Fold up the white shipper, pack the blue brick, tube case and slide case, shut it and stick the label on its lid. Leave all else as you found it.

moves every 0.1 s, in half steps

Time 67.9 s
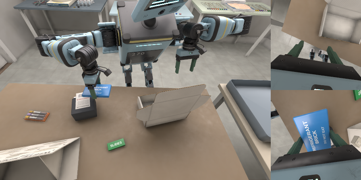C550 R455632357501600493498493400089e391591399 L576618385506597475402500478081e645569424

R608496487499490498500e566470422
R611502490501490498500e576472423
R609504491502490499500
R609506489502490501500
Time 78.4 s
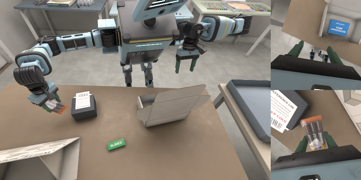C550 R405642338500600500463500407055e383599413 L576618385506597475402500478081e645569424

R611480505499522498500
R609478505499522498500
R609482505502522499500
R609484503502522499500
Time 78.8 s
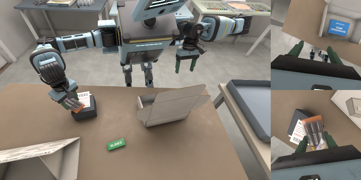C550 R426638340500600500450500414055e387597406 L576618385506597475402500478081e645569424

R611486505500524500500
R610486507500524500500e534484449 Le500502500
R607488506499522498500e541480445
R609490505499522498500e545484444
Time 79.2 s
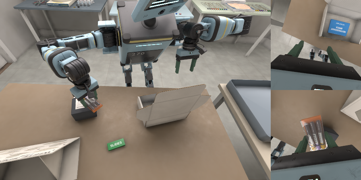C550 R453635341500600500434500425055e394594394 L576618385506597475402500478081e645569424

R609492505499522498500e553484442
R609494505499524498500e560486440
R609496505500524500500e567486440
R612498507502522499500e570488444
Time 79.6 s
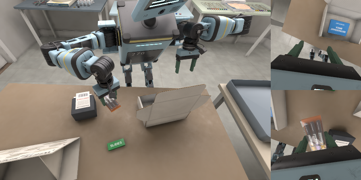C550 R477634342499600500422500438055e407590381 L576618385506597475402500478081e645569424

R609500505501522498500e575484448
R609500505499522498500
R609500505500522500500
R609502505500522500500
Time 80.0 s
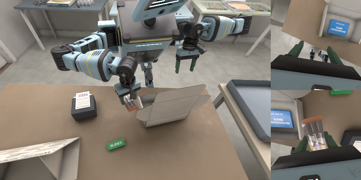C550 R497634344500600501414500450055e425588370 L576618385506597475402500478081e645569424

R611502505499522498500
R611502505499522498500e596490472
R610504507500522500500e600488479
R605510506500522500500e600492485
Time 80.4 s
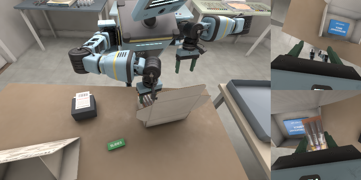C550 R525635345500600501406500467055e447586363 L576619385506597475402500478081e645568424

R593536506499520498500
R573560503498514499500
R540588502500508500500
R513598501
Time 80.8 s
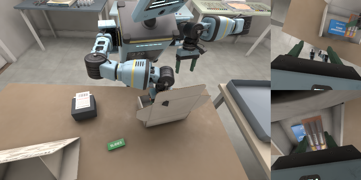C550 R538647346500600501403500476055e462592361 L576618385506597475402500478081e645569424

R500588500499500498500e495544497
R498562501e498526499
R498532501
R498512501500500500515
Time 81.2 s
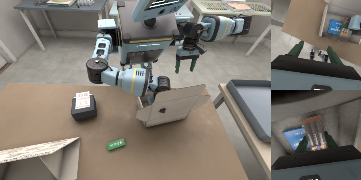C550 R538661346500600500403500476055e461599361 L576618385506597475402500478081e646569424

hold
hold
hold
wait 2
R500472500
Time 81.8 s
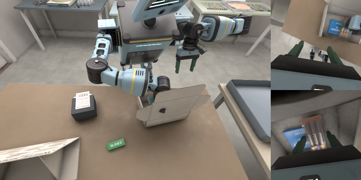C550 R538661346500600500403501476070e461599361 L576618385506597475402500478081e646569424

R500440500
R498414499500498500500
R487408499500494500497
R460420498500482500500e464454506
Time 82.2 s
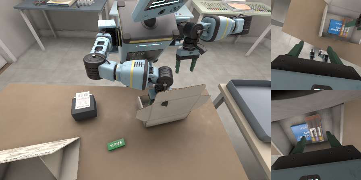C550 R537645346501600500403501474067e460591361 L576618385506597475402500478081e646569424

R432440500498468501500
R409468500498460501500
R398490497501454502497
R397502489501448502500
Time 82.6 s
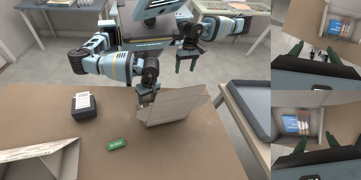C550 R518636345501600499415500448064e442587364 L576618385506597475402500478081e646569424

R401504477499444502500
R408506461498440501500e429508521 L500500500
R421508445500436500500
R435510429501434502500
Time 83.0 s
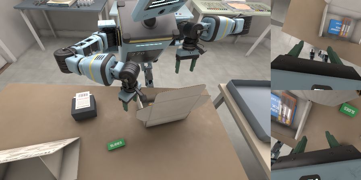C550 R501637339501600499441499420064e427590368 L576618385506597475402500478081e646569424

R448510417501436502497
R457512410501436502497
R463512402499436502500
R471512400498438501500e541502483
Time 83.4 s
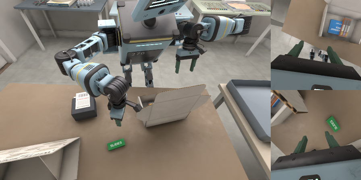C550 R489639321501600500485500401061e429593367 L576618385506597475402500478081e645569424

R476512399500438500500e555498481
R480510406498444501500
R487508421499454502500
R494504454499474502500
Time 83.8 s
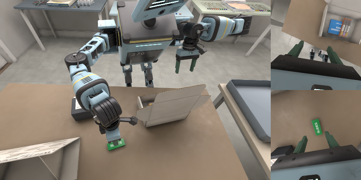C550 R484642300501600501528501404061e442594363 L576618385506597475402500478081e645569424

R500502485
hold
hold
hold
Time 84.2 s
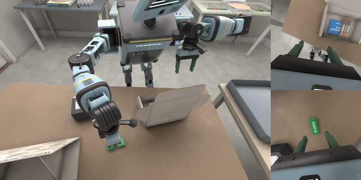C550 R484642297500600501535500406061e444594363 L576618385506597475402500478081e645569424

hold
hold
hold
hold
R501530504500498500500
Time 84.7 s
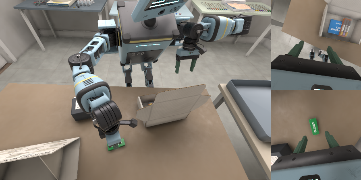C550 R484643297500600500535500406061e444594363 L576618385506597475402500478081e645569424

R500560506
R498584507
R500588506
R501578504e498532501
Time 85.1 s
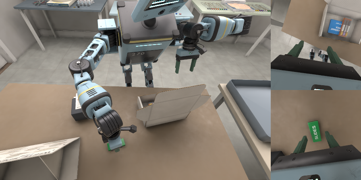C550 R484658298500600500535500406061e441602363 L576618385506597475402500478081e645569424

R501556502
R500528500
R500510500
hold
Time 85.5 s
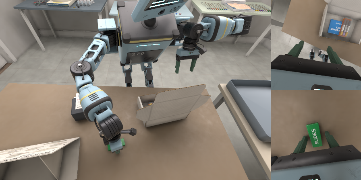C550 R484666298500600500535500406061e442605363 L576618385506597475402500478081e645569424

R501500502500500500485
hold
hold
hold
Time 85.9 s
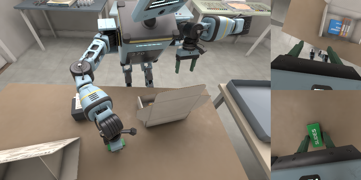C550 R484666298500600500535500406046e441605363 L576618385506597475402500478081e645569424

R499500498500500500460
R499500498500500500460
R500500500500498500464
hold
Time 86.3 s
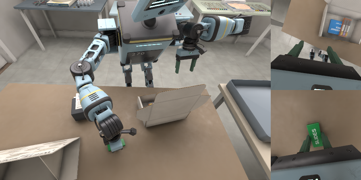C550 R484666298500600500536500407035e441605363 L576618385506597475402500478081e645569424

R500496500
R500470500
R500442500
R500420500
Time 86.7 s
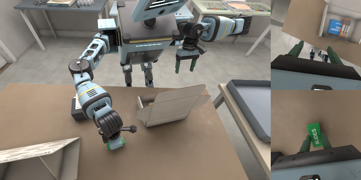C550 R484660298500600500536500407035e441602363 L576618385506597475402500478081e645569424

R500420500
R500448500
R500482500
hold
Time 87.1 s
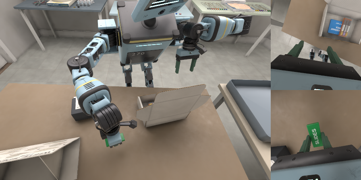C550 R484648298500600500536500407035e441598363 L576618385506597475402500478081e645569424

hold
B499499500
B490498502
B477495506
B466493509
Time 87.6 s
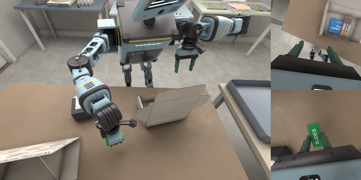C550 R483649301500600501537501407035e440598366 L575619389506597475403500478081e644569429

B464492509
B474494506
hold
hold
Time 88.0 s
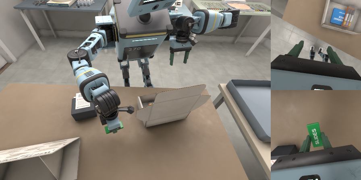C550 R481648313500600500539500408035e437597376 L571618402507596474403500476081e640569442

hold
hold
hold
hold
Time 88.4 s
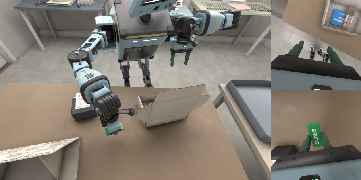C550 R482648311500600500538500408035e438598375 L572618401506597475403500476081e640569442

hold
R502500499
hold
hold
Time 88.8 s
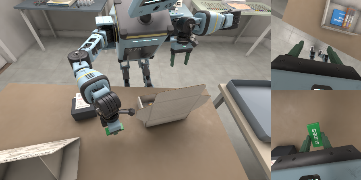C550 R482648311500600500538500408035e438598375 L572618401506597475403500476081e640569442

R507494527500512500500
R516488558498524499500
R520480582498534499500
R524478595499540498500
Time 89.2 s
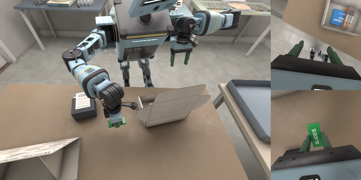C550 R485646322500600498524498403035e429597377 L572618401506597475403500476081e640569442

R528478602499544498500e455490517
R532478603499546496500e466486513
R540476599499548496500e482482509
R551476594501552498500
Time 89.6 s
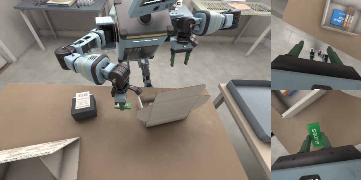C550 R490642341501600496495496400035e422594380 L572618401506597475403500476081e640569442

R564478584501556498500
R575482571501558498500
R589482552501560498500
R600486533502560499500e589478478
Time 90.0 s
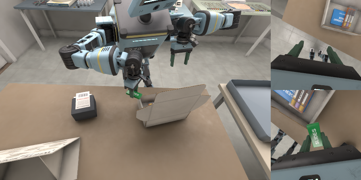C550 R507637359501600496449497414035e431592377 L572618401506597475403500476081e640569442

R605490511502556499500e599480481
R606494494502552499500e604486486
R605496482503550497500
R603496474501546498500
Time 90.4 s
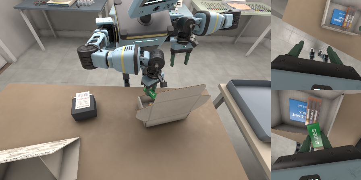C550 R527636359499600498422498437035e454588374 L572619401506597475403500476081e640569442

R604500472501546498500
R600508473502542499500
R587534476502536499500
R566566482499528498500e573532515
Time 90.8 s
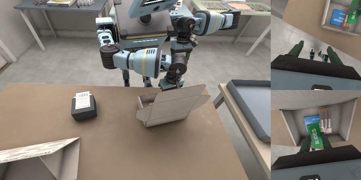C550 R549636354499600500406499466035e478590377 L572618401506597475403500476081e640569442

R536590488499516498500e538538508
R511596493499506498500
R499584496
R498562499
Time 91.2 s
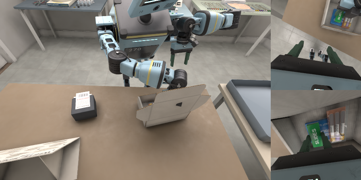C550 R556657352500600500403500476035e483599378 L572618401506597475403500476081e640569442

R500532500
R500512500500500500515
hold
hold
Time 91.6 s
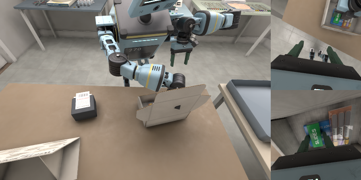C550 R556661352500600500403500476050e483602378 L572618401506597475403500476081e640569442

hold
hold
hold
R500468500 L509496473498518501496
R500434500 L520490445497538503491
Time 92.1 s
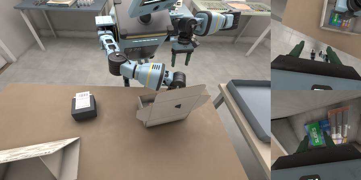C550 R556659352500600500403500476050e483601378 L572618399505596474402500481077e641570442

R498406499498498501500 L527488424495554504500
R489398497498496499500e489440499 L529486415495560504495
R466400491493490496500 L530484411493564504500e510528499
R442414485486482495500 L530484413493564504494e502522491
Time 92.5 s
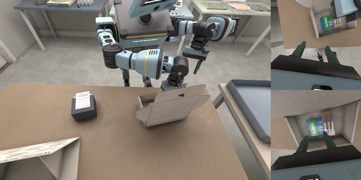C550 R551636350502600496404501471050e478589377 L580614379488595472405497530061e644577442

R421430478482474495500 L530484413492564502500e495520483
R410444475479470493500 L530486413492564502495
R404450474477468492500 L530484413493564504500
R404452476478468494497 L531486415493562504495
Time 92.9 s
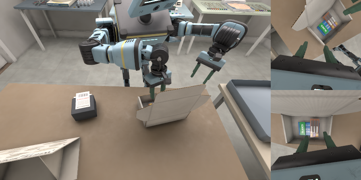C550 R532623345510598481414499450050e455583375 L586611360472593477429496570051e641582436

R411452477478470494500 L530486419492560502500
R415456478479470493500 L531486423492558502496
R423462477483470492500e404500522 L526488435494550502500
R433466475485470492500e417506523 L520490445494540502500
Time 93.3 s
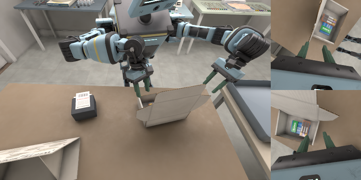C550 R514614340522593470427495432047e432582378 L593608344463592487463498593047e630584424

R437468474485468490500e422510525 L518490452496536501500
R437476467484458486500 L512492470496524501500
R439480459485446481500 L503498489498510499500
R454490454488438478500
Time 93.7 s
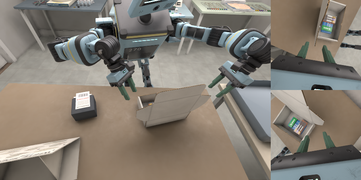C550 R501609332543585472454494411047e415587384 L594607339460591491476500597047e620582417

R475502453494436479500
R495518452498436478500
R511530456502436479500
R518532460503444482500
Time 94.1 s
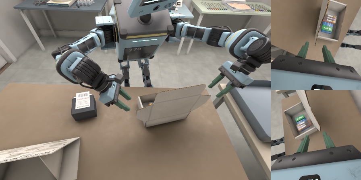C550 R500613322565576498500498400047e418596382 L595607339461591490476500597047e620582417

R520530468504452484500
R520526474505458486500
R512518484502474493500
hold
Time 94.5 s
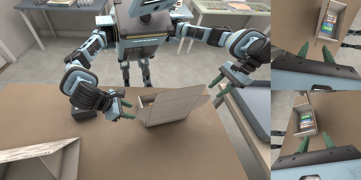C550 R504618318569571517524500403047e433599376 L595607339461591490476500597047e620582417

R499500498500500500500
hold
hold
hold
hold
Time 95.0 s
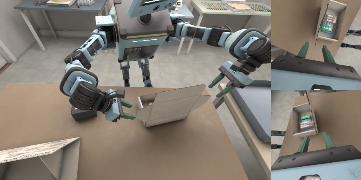C550 R504617318569571517524500403047e434599376 L595607339461591490476500597047e620582417

R509510502500500500495 L494512500500500500496
R519520503500500500485e502504499 L487526497500500500485
R528528505 L484536494
R529528507498500501489 L482538495500500500491
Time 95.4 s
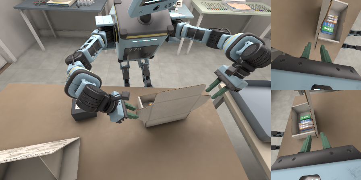C550 R508622318569571517524500403025e434600376 L592613338461591490476500597025e621585417

R525526508 L485532498
R520520505500500500478 L489526499500500500478e505508503
R511510503 L493512498
L498504499
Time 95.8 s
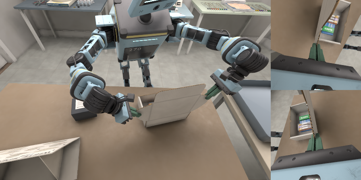C550 R511625319568571517524500403002e435602375 L590617338461591490476500597003e622587417

hold
R502502499500504500500 L498502501500496500500
R502502506500522500500 L495502505500478500500
R500502516500540500500 L491502513500458500500
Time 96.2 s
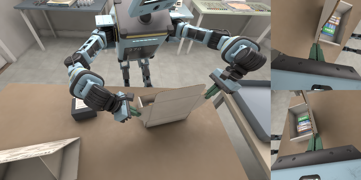C550 R511625320570571509513500401002e432603376 L590617339462592486465500594002e624587419

R500502523498550501500 L488502518500450500500
R502502522500550500500 L486502516501450502500e539494535
R506502521500548500500 L485502514501448502500e528484528
R508502521500550500500e458478520 L485502514501446502500
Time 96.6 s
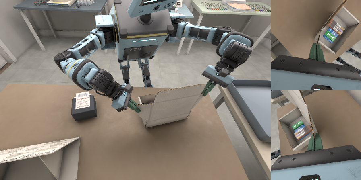C550 R512625325569571482475500403002e416604382 L587617343470591472433501574002e633586426

R508502521500550500500 L483502513500448500500
R510502520502550501500 L482502511500448500500
R513502517502548501500 L482502509502448501500
R515502517502550501500 L481502507502448501500
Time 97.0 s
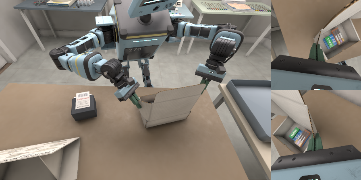C550 R514625329557571458441500419002e412599385 L584617345483591463409500542002e635583429

R516502514500550500500 L481502505500448500500
R516502512500550500500 L478502504500448500500
R517502510502548501500 L480502503502450501500e475474486
R517502510502550499500 L480502501502448501500
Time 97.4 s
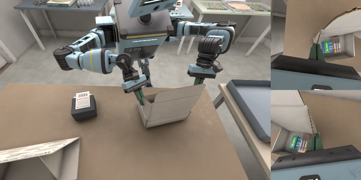C550 R517625333538570440415500447002e419597381 L580617346498591459400500505002e631578427

R519502507500550500500 L479502499500448500500
R518502505500550500500e576484475 L479502499500450500500
R519504507495550497500e571486479 L479506506492454500500
R513510511486544495500 L479512516481460497500
